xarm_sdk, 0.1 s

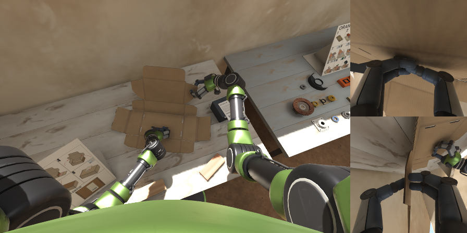R 614 -74 142, -10 81 -58, -98 1 19, 0, tips 0 -9 129, 12 8 127, -12 7 131. L 455 70 5, 62 -38 -69, 35 92 -18, 0, tips 0 2 126, 12 4 118, -12 -1 129. Base. Camera 91 -1 902, 44 1 -90, 2 -100 0
right.set_servo_cartesian([613.8, -73.6, 142.4, 161.9, 52.2, -105.3])
right.set_gripper_position(0)
right.move_thumb(0.0, -8.5, 129.4)
right.move_index(11.5, 7.6, 127.3)
right.move_middle(-11.5, 7.1, 131.0)
left.set_servo_cartesian([454.9, 70.4, 5.4, -165.3, 44.7, 169.3])
left.set_gripper_position(0)
left.move_thumb(0.0, 2.4, 126.3)
left.move_index(11.5, 3.6, 117.5)
left.move_middle(-11.5, -0.8, 128.8)
base.move(0.0, 0.0, 0.0)

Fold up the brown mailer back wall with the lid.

right.set_servo_cartesian([607.8, -72.1, 143.4, 162.1, 48.8, -112.2])
right.move_thumb(0.0, -7.1, 128.4)
right.move_index(11.5, 6.6, 126.8)
right.move_middle(-11.5, 6.1, 130.0)
left.set_servo_cartesian([453.8, 72.7, -7.5, -165.1, 45.0, 169.5])
left.move_thumb(0.0, -7.9, 118.1)
left.move_index(11.5, 4.7, 125.7)
left.move_middle(-11.5, 6.4, 123.8)
base.move(-0.1, 0.0, 0.0)
